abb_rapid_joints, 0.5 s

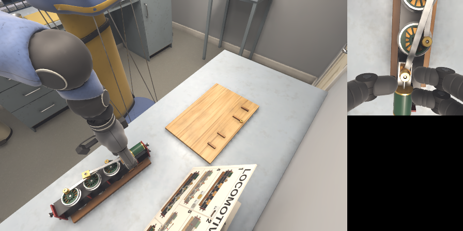R joints 93 83 -112 106 -71 -5 -42, 559 -655 121, 0 1 -100, -90 43 0, 17, tips 0 -21 159, 15 19 161, -15 19 160. Torso joints 923. Camera 819 -808 633, -27 55 -79, 92 39 -3
MoveAbsJ [92.8,83.0,-111.6,106.4,-71.4,-4.9,-41.8], vmax, fine, tool0;
g_MoveTo 17.2;
Set_thumb [0.0,-20.8,158.9];
Set_index [15.2,19.0,160.6];
Set_middle [-15.2,18.8,160.1];
Set_torso [922.8];

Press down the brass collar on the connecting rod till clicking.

MoveAbsJ [92.4,82.9,-111.7,106.2,-70.8,-5.2,-41.9], vmax, fine, tool0;
g_MoveTo 11.4;
Set_thumb [0.0,-16.8,158.6];
Set_index [15.2,14.0,160.6];
Set_middle [-15.2,14.8,160.1];
